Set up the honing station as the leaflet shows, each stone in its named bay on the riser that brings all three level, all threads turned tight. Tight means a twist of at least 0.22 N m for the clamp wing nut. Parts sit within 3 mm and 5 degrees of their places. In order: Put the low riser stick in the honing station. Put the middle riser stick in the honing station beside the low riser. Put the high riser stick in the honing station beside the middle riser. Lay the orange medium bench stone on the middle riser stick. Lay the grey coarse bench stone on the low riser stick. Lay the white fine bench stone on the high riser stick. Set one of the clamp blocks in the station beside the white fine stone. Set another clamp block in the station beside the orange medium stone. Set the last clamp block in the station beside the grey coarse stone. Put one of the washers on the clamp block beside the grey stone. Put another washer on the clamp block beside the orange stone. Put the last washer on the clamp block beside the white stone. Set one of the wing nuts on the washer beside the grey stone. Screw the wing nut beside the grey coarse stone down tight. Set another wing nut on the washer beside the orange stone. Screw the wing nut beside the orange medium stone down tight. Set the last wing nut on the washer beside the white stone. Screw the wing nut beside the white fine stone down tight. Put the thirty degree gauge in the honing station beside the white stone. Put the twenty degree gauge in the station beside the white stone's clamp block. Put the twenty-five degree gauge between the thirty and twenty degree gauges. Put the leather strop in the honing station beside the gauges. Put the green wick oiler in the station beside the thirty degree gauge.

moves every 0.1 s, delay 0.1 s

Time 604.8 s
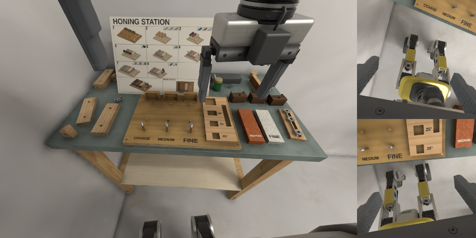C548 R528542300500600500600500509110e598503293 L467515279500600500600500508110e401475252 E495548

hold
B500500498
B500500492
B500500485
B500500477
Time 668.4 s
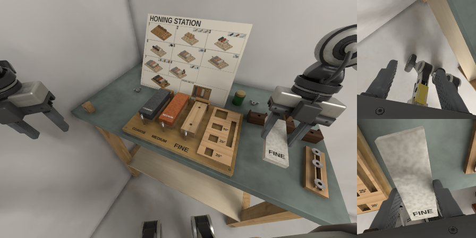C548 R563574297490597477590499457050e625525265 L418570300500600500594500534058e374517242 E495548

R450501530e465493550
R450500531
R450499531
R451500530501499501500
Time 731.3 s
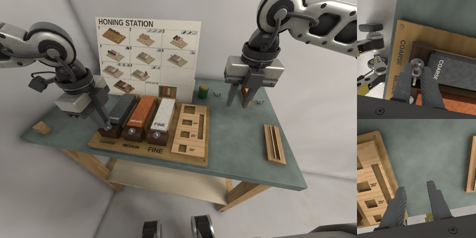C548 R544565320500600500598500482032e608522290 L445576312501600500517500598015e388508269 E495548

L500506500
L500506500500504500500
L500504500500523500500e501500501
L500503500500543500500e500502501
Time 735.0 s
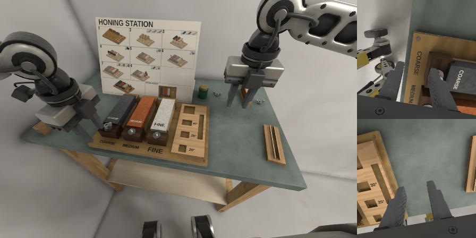C548 R544565320500600500598500482032e608522290 L440578305501600500523500597038e383511262 E495548

L516500515500489501500e515491519
L524500508501489500500e517490519
L527500499501489500500
L523500489500489500500
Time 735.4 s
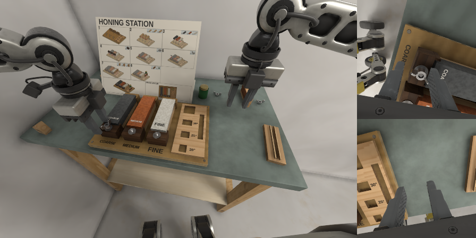C548 R544565320500600500598500482032e608522290 L445578311500600500506500600038e388508269 E495548

L512500482500489500500
L499500481500490499500
L487500483500490499500
L479500492500489500500
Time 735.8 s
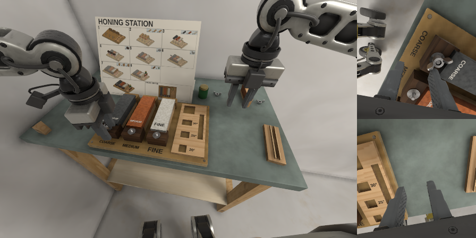C548 R544565320500600500598500482032e608522290 L450578305500600500489500599038e389506270 E495548

L477501502499489501500
L483501511499489500500
L495500518500489500500
L507500521501489501500
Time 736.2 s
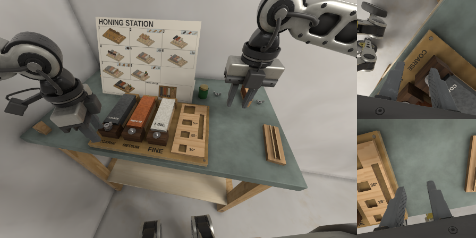C548 R544565320500600500598500482032e608522290 L443578305501600499473501596037e384509264 E495548

L519500519501489501500e519491522
L525500511500489500500e519489520
L526500500500489499500
L518500490500489500500
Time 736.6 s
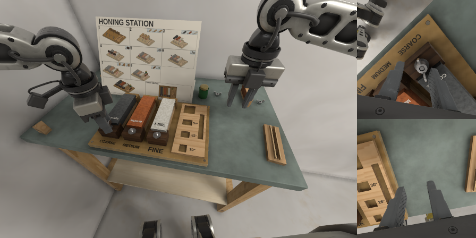C548 R544565320500600500598500482032e608522290 L449578311500600500457500590038e391506272 E495548

L507500482500490500500
L496500480500490500500
L485501482500489500500
L479501490500489500500
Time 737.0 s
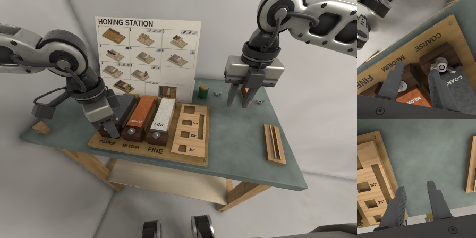C548 R544565320500600500598500482032e608522290 L453578306500600500443500582038e391504272 E495548

L479500501499489500500
L487500513499489500500
L497500522500489500500
L508501524500489500500
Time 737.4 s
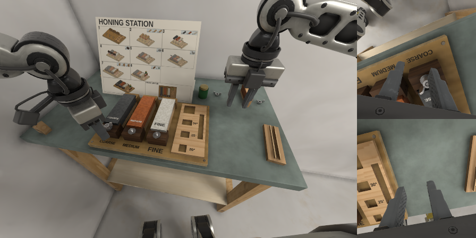C548 R544565320500600500598500482032e608522290 L445578306500600500430501571037e387506267 E495548

L517501522500489501500
L515500516501492501500
L502500505501496500500
L490501498e493499492
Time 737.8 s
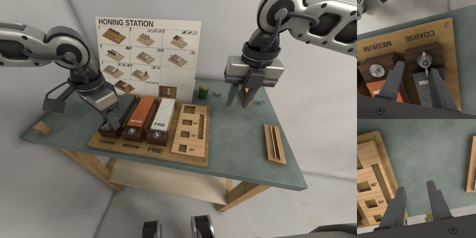C548 R544565320500600500598500482032e608522290 L450578314499600499420500559038e393505274 E495548

L487505494
L490506494
hold
hold
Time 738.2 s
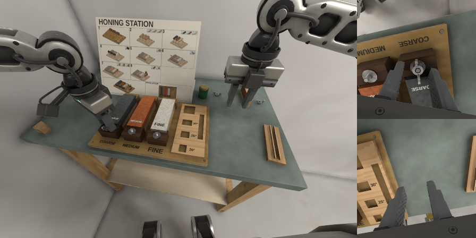C548 R544565320500600500598500482032e608522290 L446580313500600500419500558038e390506271 E495548

hold
L500500500500500500470
hold
hold
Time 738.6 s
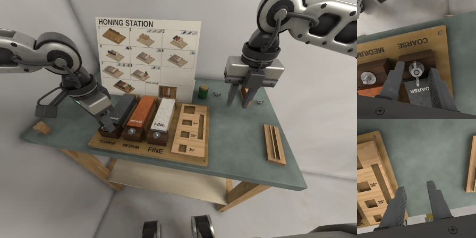C548 R544565320500600500598500482032e608522290 L445580312500600500419500559024e390506270 E495548

hold
L500500500500510500500
L500500500500528500500
L500500500500541500500
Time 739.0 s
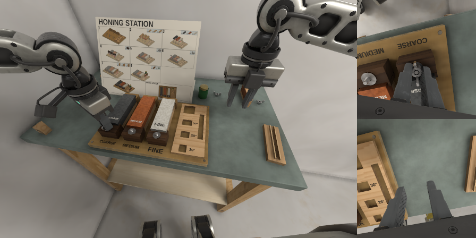C548 R544565320500600500598500482032e608522290 L445580312500600500423500563014e390506270 E495548

L500500500500545500500e499502500
L500500500500545500500
L500500500500544500500
L500500500500544500500
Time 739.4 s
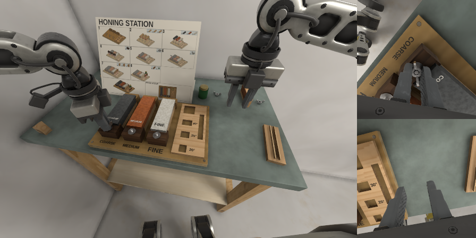C548 R544565320500600500598500482032e608522290 L445580312500600500477500597014e389508270 E495548

L500500500500545500500e500502500
L500500500500545500500
L500500500500545500500
L500500500500536500500
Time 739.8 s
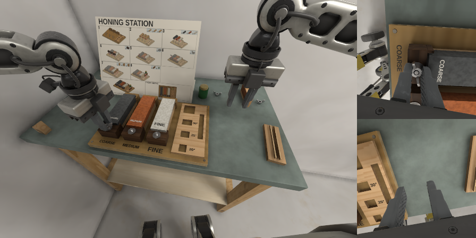C548 R544565320500600500598500482032e608522290 L445580313500600500542500591014e389509270 E495548

L500500500500518500500
hold
hold
R507502505500506500500e504498496 L500500500500502500515
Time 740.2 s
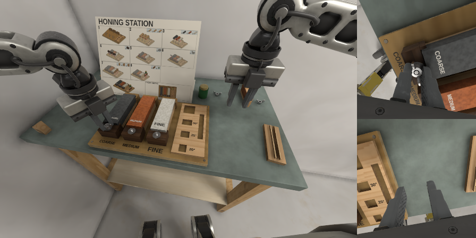C548 R544565320500600500598500482032e608522290 L445580313500600500568500574015e388510270 E495548

R516505511500514500500e508498492 L500498500
R527508519500523500500 L500491500
R536511526500531500497 L498483498
R542513530500536500500 L486480489
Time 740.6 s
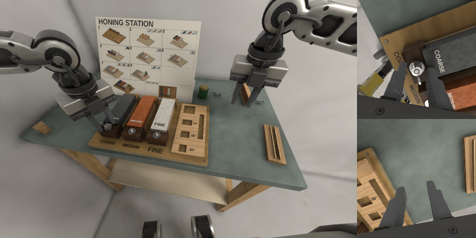C548 R550567325500600500593500463032e611522287 L445578313500600500569500573030e388510270 E495548

R544513531501539500497 L471481478e479499466
R544513532501539499500 L461486471e474506455
R545514532500539499500 L457491468
R544514532500538500500 L455493467
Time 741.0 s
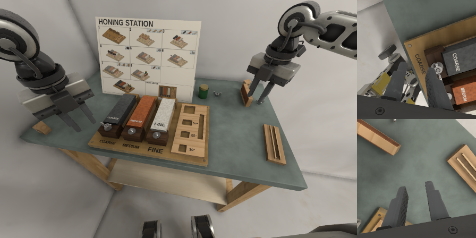C548 R570573339500600500557500418028e614525283 L434570304500600501569499573030e380510257 E495548

R542515530501536500500 L454493466
R534517524501530499500 L455494466
R525518519500523499497 L457495467
R514516512500514500497 L462495471
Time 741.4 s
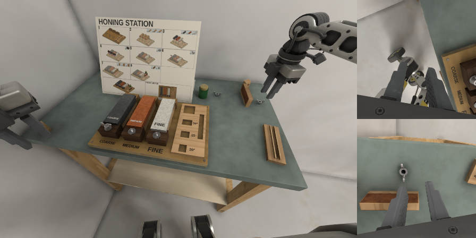C548 R588580351500600500507500400028e613528284 L415567290501600501569499572030e371523232 E495548

R506513505501506500497 L469496477
R502507502501501499497 L478497484
R500502501501500499497 L486498490
R499500500500500500500 L493499495
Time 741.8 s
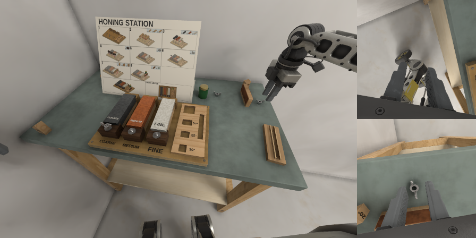C548 R592585355500600500494500400025e612530286 L401565279501600501569499573030e372533217 E495548

hold
hold
hold
R500500500
hold
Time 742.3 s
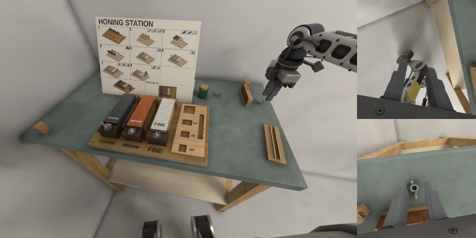C548 R592585355500600500494500400025e612530286 L399565278500600500569500573030e372534215 E495548

hold
R495506503
R490513506501499500500
R493518505
R498518502500500500500
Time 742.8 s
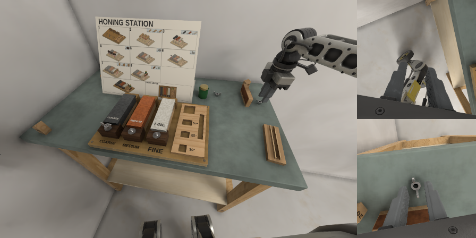C548 R589589356500600500495500400025e611531287 L399565278500600500569500573030e372534215 E495548

R500512500 L500500500
hold
R500500500
R500500500500500500475
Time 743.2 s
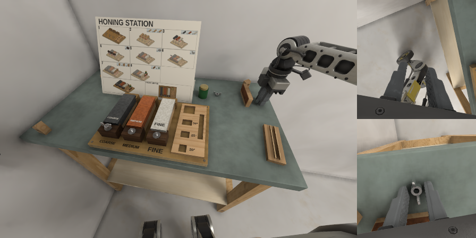C548 R589593356500600500494500400025e610533288 L399565278500600500569500573030e372534215 E495548

hold
hold
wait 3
R500493500
R500485500
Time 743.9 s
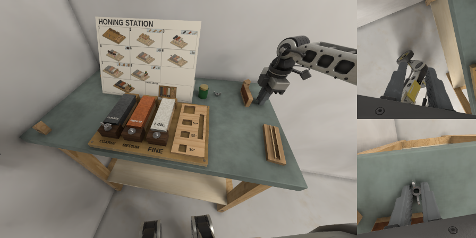C548 R589593356500600500494500400015e610533288 L399565278500600500569500573030e372534215 E495548

R500475500
R498468499
R487465495500503500500e500484499
R474467490500506500500
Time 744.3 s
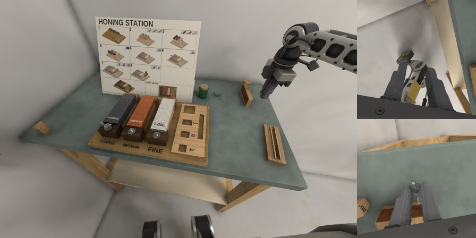C548 R589583356500600500494500400015e611529287 L399565278500600500569500573030e372534215 E495548

R459478485500508500500
R447491480499511500500
R442498478499512500500
R441499477500513500500
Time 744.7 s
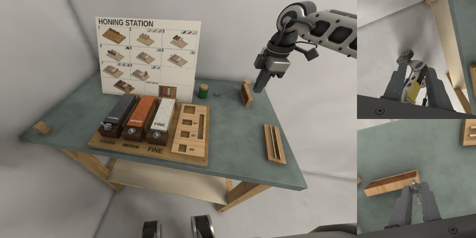C548 R572573350500600500482500402015e609525289 L399565278500600500569500573030e372534215 E495548

R441500477500513501500
R440500477500513501500
R440501477500513500500e473495520
R440500477499513500500
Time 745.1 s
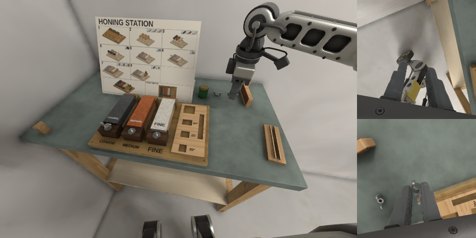C548 R545573340500600501463501407015e602525295 L399565278500600500569500573030e372534215 E495548

R441500478499513501500
R441500478500513501500
R441500477500513501500
R441500477500513500500
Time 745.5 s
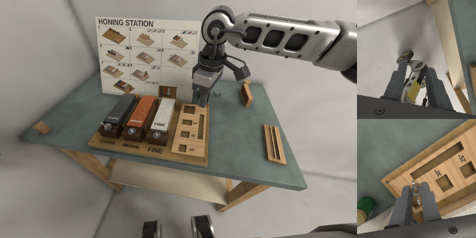C548 R519573329500600500446500416015e586523304 L399565278500600500569500573030e372534215 E495548

R441500478500513500500
R440500478500513500500
R441500477500513501500
R442500477500512501500
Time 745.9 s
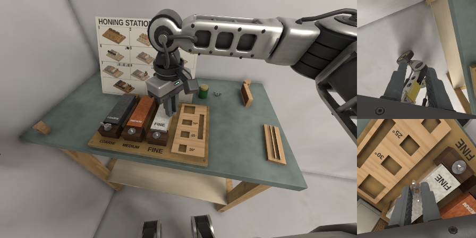C548 R492573319501600500431500428015e563522310 L399565278500600500569500573030e372534215 E495548

R449501480501511501500
R457502484501509500500
R471504489500506500500
R483505493500504501500
